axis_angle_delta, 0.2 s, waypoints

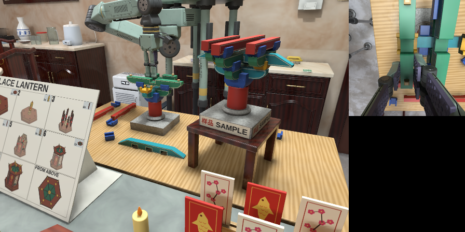R 485 199 210, 0 0 -100, 93 37 0, 19. Base. Camera 1069 962 421, -62 -68 -39, -73 68 -2

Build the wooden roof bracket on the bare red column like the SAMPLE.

position: 0.0 0.0 -0.5; rotation: 0.97 0.20 -0.11 0.1; gripper: 1.0
